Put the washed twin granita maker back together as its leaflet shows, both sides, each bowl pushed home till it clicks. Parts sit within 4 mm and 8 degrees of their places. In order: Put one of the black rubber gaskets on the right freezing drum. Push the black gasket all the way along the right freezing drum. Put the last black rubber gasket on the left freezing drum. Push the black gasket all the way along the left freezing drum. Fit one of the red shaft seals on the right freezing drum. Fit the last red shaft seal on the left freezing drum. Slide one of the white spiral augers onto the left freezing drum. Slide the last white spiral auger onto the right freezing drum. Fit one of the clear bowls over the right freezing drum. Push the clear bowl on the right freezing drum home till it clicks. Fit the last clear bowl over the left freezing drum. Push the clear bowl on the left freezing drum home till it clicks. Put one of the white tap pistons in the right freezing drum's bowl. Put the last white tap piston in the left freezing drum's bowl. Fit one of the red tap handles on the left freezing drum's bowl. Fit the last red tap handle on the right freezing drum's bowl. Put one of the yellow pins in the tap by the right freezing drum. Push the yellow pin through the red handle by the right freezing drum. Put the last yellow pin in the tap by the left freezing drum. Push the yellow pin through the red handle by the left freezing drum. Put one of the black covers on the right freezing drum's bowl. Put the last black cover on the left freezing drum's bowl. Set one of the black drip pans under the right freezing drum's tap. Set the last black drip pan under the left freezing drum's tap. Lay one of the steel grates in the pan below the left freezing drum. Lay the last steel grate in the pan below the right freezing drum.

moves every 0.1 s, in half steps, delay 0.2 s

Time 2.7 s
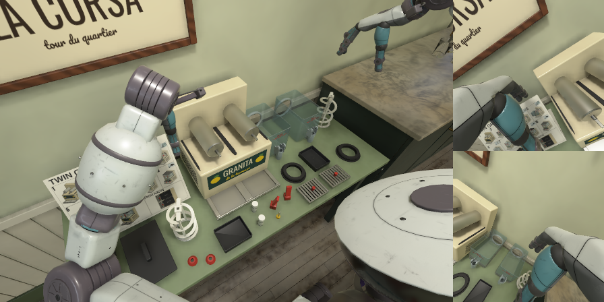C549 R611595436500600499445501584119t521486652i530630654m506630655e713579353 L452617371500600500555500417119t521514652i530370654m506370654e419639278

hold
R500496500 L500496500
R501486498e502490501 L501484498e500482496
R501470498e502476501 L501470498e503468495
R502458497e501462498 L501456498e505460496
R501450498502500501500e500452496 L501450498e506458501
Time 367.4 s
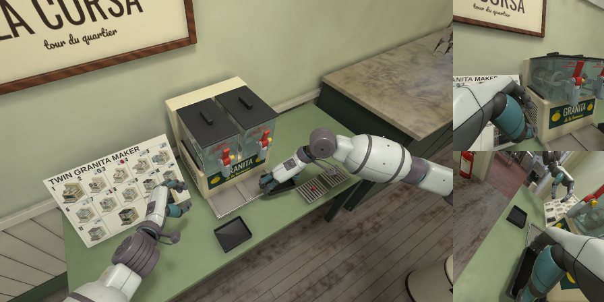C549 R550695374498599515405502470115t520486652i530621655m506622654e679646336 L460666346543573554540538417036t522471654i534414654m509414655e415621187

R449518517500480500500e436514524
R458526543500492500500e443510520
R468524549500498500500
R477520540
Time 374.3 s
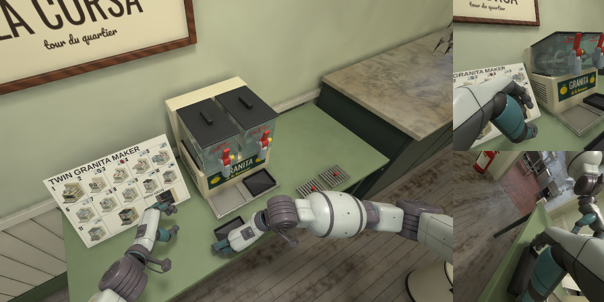C549 R505709325480592533414499449119t521480649i530636651m506636652e648673328 L450681333532582548532538413036t522471654i534414654m509414655e416617176

Rt500502501i500497501m500489501
Rt500505502i500498501m500501500
Rt500515504i500492503m500501500
Rt501527505i500484504m500498500
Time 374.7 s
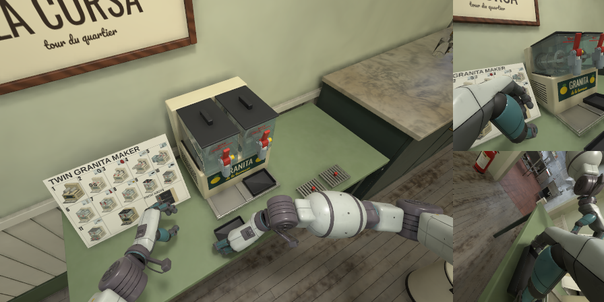C549 R505709325480592533414499449119t521486651i530629654m506625654e648673328 L450682333532582548532538413036t522471654i534414654m509414655e416617176

Rm500495501
Rt502522505i500485504
hold
R498498499t502521505
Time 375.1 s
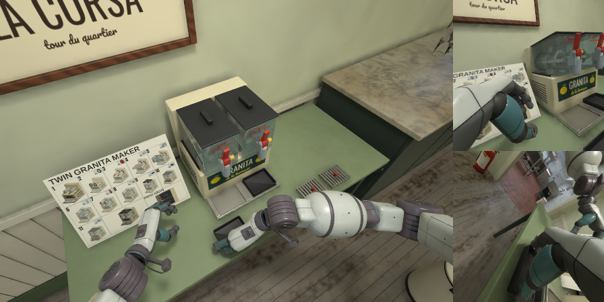C549 R505709325480592534414500449119t520488651i530629654m506627654e648673328 L450681333532582548532538413036t522471654i534414654m509414655e416617176

R500486500t502522504i499483504
R500472500
R500462500t500524504i499482504m500494500
R500460500
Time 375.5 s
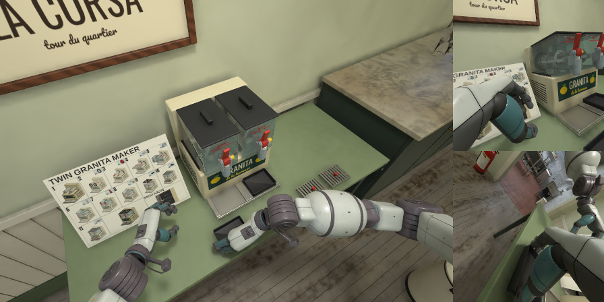C549 R505708325480592533414499449118t522489653i530629654m506627655e648673328 L450682333532582548532538413036t522471654i534414654m509414655e416617176

R500462500
R498472499
hold
hold
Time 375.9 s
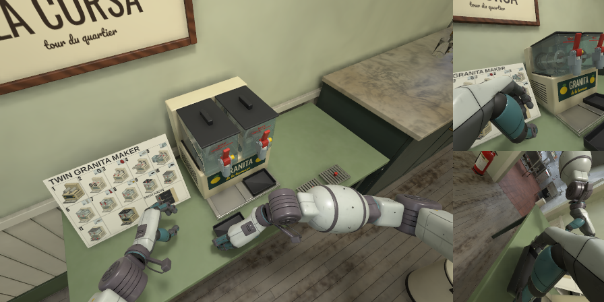C549 R505700325480592534414499449118t521489653i529628654m506626654e647671331 L450681333532582548532538413036t522471654i534414654m509414655e416617176

hold
R505496524
R510492547502500501500
R515488571503500502500
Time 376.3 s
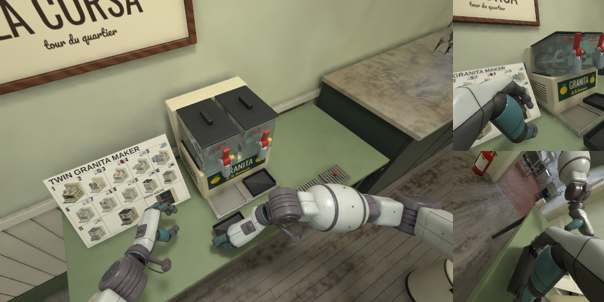C549 R505698325480592533414499449118t521489653i529628654m506626654e647670332 L450682333532582548532538413036t522471654i534414654m509414655e416617176

R515488584503502502500
R505498592
R493508590502500501500 L500500500
R482518577
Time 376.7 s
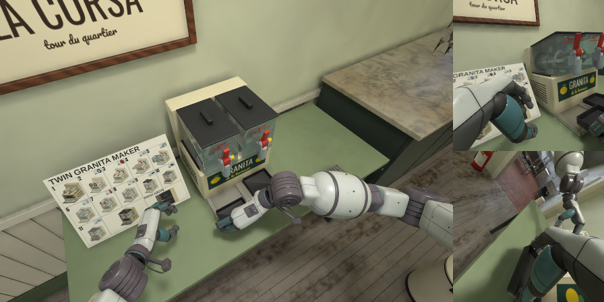C549 R507696341479591535414499450118t521489653i529628654m506626654e650665335 L450681333532582548532538413036t522471654i534414654m509414655e416617176

R475522561
R474522547
R478516536
R488510521
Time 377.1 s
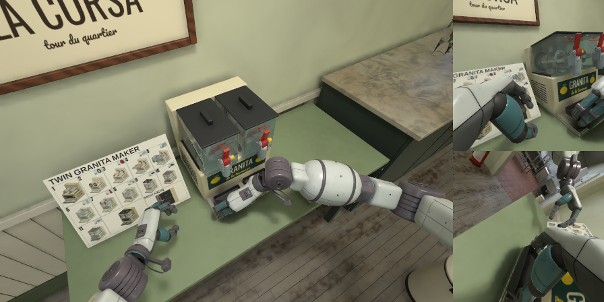C549 R503700357479591536414500449118t521489653i529628654m506626654e647663338 L450682333532582548532538413036t522471654i534414654m509414655e416617176

hold
hold
hold
R497504501
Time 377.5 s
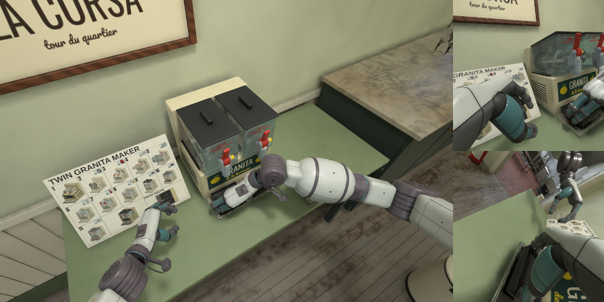C549 R501702361479591536414500449118t521489653i529628654m506626654e643663339 L450681333532582548532538413036t522471654i534414654m509414655e416617176

R495510504500502500500
R495514504
R496514503
R499514502t499524504i501484504
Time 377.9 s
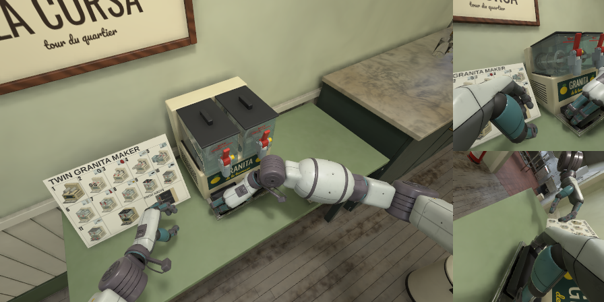C549 R500703361479591536413500450118t521489653i529628654m506626654e643663339 L450681333532582548532538413036t522471654i534414654m509414655e416617176

R500512500
R500508500
hold
hold
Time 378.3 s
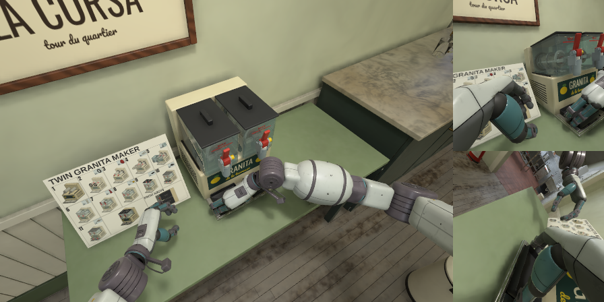C549 R500706361479591536413499450118t520489653i530628654m506627654e643664338 L450681333532582548532538413036t522471654i534414654m509414655e416617176

Rt500512503i500492503m500497501
Rt501500500i500499500m500499500
Rt501500500i500501500m500501500
Rt500501500
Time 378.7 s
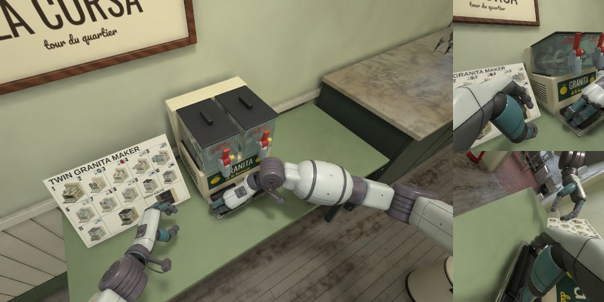C549 R500706361478591536413499450119t520488652i530628654m506627654e643664338 L450681333532582548532538413036t522471654i534414654m509414655e416617176

Rt500501500i500501500m500502500
Rt499500500
Rt500496499i501504498m500505499
Rt501493497i501506496m500506498
Ri501507496
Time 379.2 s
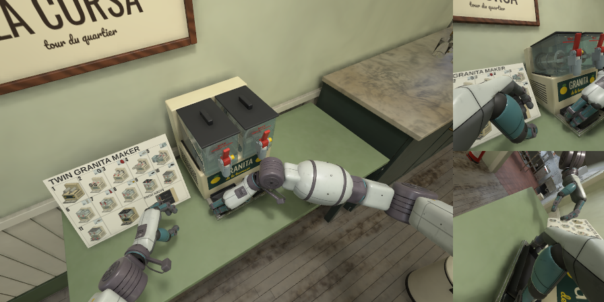C549 R500706361478591536413499450119t520486652i529632653m506629654e643664338 L450681333532582548532538413036t522471654i534414654m509414655e416617176

Rt501499499i501507495m500502499
Ri501507495
Rt500502501i501505495
Ri500498501
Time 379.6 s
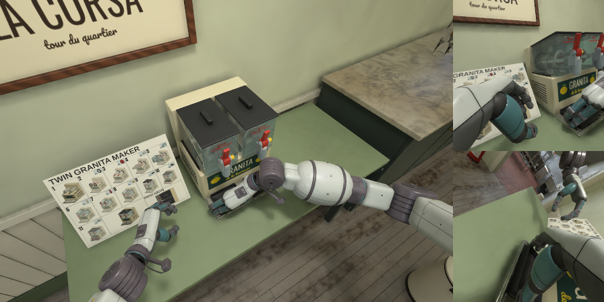C549 R500707361479591536413499450119t521480649i530637650m506634652e643664338 L450681333532582548532538413036t522471654i534414654m509414655e416617176

Ri500495504
hold
Ri500496502
hold
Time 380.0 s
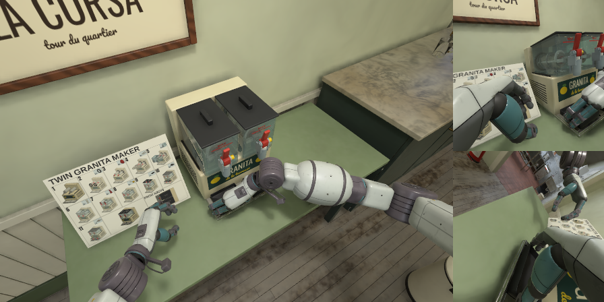C549 R500707361479591536413500450119t521482650i530637650m506634652e643664338 L450681333532582548532538413036t522471654i534414654m509414655e416617176

hold
R503480495
R509460489
R514452480
R518458469
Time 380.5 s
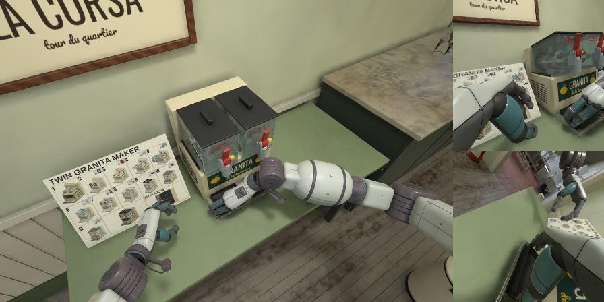C549 R500705361479591536413500450119t521482650i530634651m506634652e643664338 L450682333532582548532538413036t522471654i534414654m509414655e416617176

R525466455
R530474446
R528480449
R522486462
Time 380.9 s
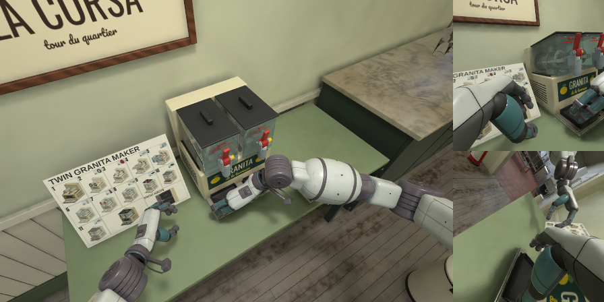C549 R504696355479591536413500450119t521482650i530634651m506634652e647662339 L450681333532582548532538413036t522471654i534414654m509414655e416617176

R511492481
hold
hold
hold
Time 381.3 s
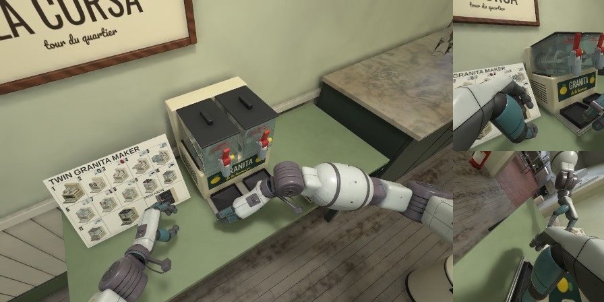C549 R509693346479591536413500450119t521482650i530634651m506634652e652662337 L450681333532582548532538413036t522471654i534414654m509414655e416617176

hold
Rt500501500i498500500m500491501
Rt501502501i496498501m500460495
Rt500503501i493497501m501433472
